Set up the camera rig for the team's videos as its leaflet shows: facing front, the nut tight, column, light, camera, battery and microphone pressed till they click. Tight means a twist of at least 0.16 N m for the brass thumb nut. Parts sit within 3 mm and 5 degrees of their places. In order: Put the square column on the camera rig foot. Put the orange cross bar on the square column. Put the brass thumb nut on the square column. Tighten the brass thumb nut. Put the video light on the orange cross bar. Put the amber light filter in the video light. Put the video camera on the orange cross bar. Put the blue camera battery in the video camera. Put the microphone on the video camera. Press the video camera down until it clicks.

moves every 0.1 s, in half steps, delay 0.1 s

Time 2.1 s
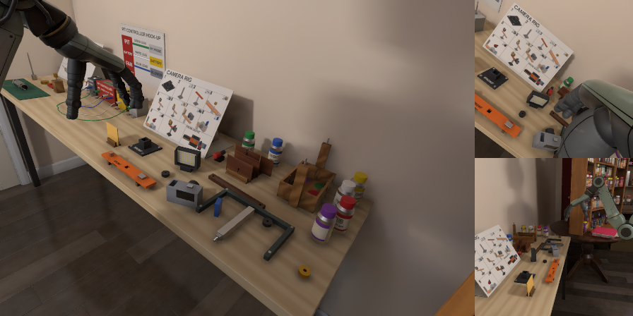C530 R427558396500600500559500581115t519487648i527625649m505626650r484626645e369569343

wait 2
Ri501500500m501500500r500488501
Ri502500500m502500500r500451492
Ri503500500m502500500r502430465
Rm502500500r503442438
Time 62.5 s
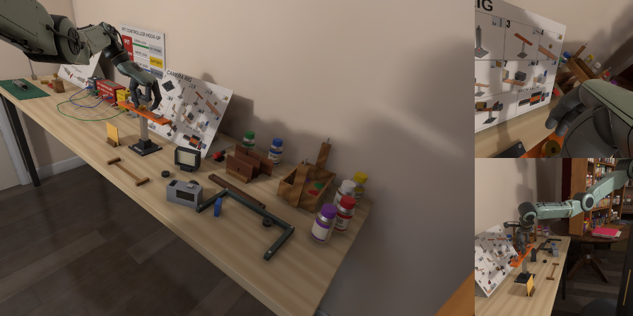C530 R421590494501600500599499486040t519523649i531583650m508583650r487549580e399526408

R529498503t503505500
R528500494t500505499
R522500486t498505499
R516500475t496505499
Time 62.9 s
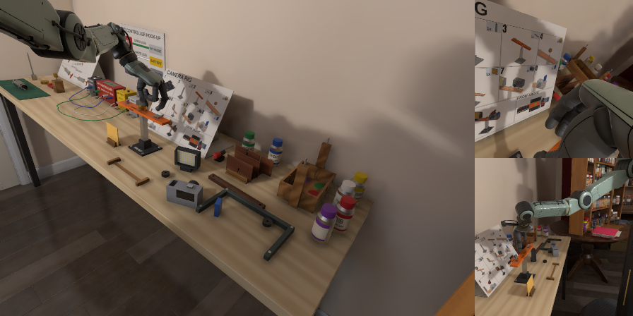C530 R427590494500600500599500486036t526528649i531583650m508583650r487549580e402524409

R508502468t494503499
R492502465t492501500
R479502470t492498500
R470502482t492495501
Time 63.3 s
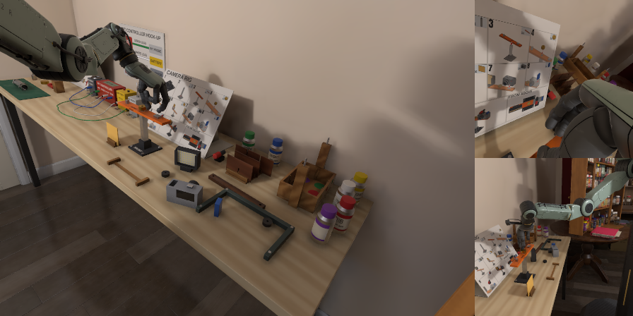C530 R429590488500600501599500485027t523537648i531583650m508583650r487549580e403535403

R466504496t494492501
R465504508t497489502
R468502517t501487502
R478502526t505486502
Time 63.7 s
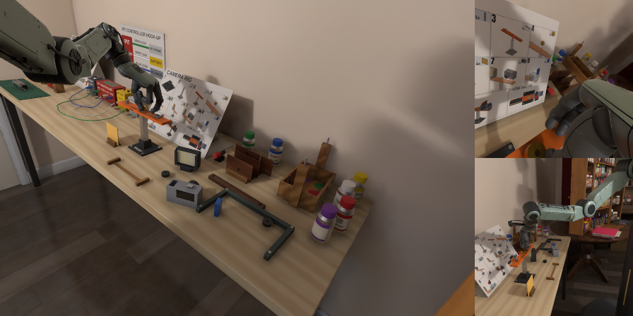C530 R424590487500600500599500485026t513537647i531583650m508583650r487549580e400536402

R490500533t508491502
R506498531t509497501
R512498523t507501501
Rt504504500
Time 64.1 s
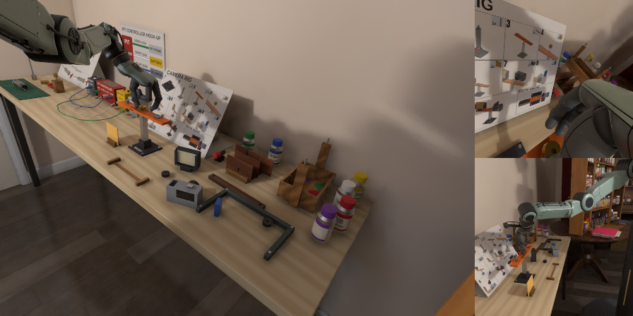C530 R422591494500600500599500486042t519522649i531583650m508583650r487549580e399526408

Rt501506500
Rt498506499
Rt498506499
R505500502t497505499
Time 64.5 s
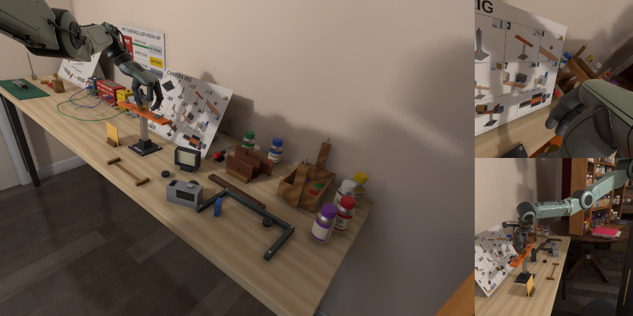C530 R422590494500600500599500486037t522526649i531583650m508583650r487549580e399523409

R518500504t497505499
R528498501t497506499
R532498492
R529500482t496508498
